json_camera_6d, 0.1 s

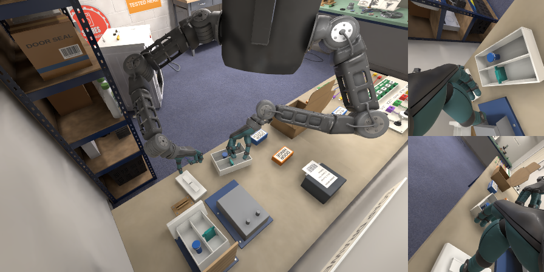R -63 134 886, 20 79 58, 80 -47 37, 86, tips 15 -4 124, 24 97 125, 6 97 125, -10 40 66. L 151 85 832, -5 100 2, 84 5 -54, 32, tips 15 -23 125, 24 -70 125, 6 -70 125, -10 -40 66. Base. Camera 1602, -6 -69 -72
{"right": {"position": [-0.063, 0.134, 0.886], "rotation": [-0.570, -0.392, 0.722, 0.798, -0.474, 0.373], "gripper": 0.086, "thumb": [0.015, -0.004, 0.124], "index": [0.024, 0.097, 0.125], "middle": [0.006, 0.097, 0.125], "ring": [-0.010, 0.040, 0.066]}, "left": {"position": [0.151, 0.085, 0.832], "rotation": [0.543, 0.009, 0.840, 0.838, 0.055, -0.542], "gripper": 0.032, "thumb": [0.015, -0.023, 0.125], "index": [0.024, -0.070, 0.125], "middle": [0.006, -0.070, 0.125], "ring": [-0.010, -0.040, 0.066]}, "base": [0.000, 0.000, 0.000]}

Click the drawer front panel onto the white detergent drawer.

{"right": {"position": [-0.095, 0.156, 0.885], "rotation": [-0.608, -0.340, 0.717, 0.763, -0.501, 0.409], "gripper": 0.086, "thumb": [0.015, -0.003, 0.124], "index": [0.024, 0.097, 0.125], "middle": [0.006, 0.097, 0.125], "ring": [-0.010, 0.041, 0.065]}, "left": {"position": [0.135, 0.086, 0.822], "rotation": [0.698, 0.176, 0.694, 0.709, -0.032, -0.705], "gripper": 0.032, "thumb": [0.015, -0.024, 0.124], "index": [0.024, -0.070, 0.125], "middle": [0.006, -0.070, 0.125], "ring": [-0.010, -0.040, 0.067]}, "base": [0.000, 0.000, 0.000]}
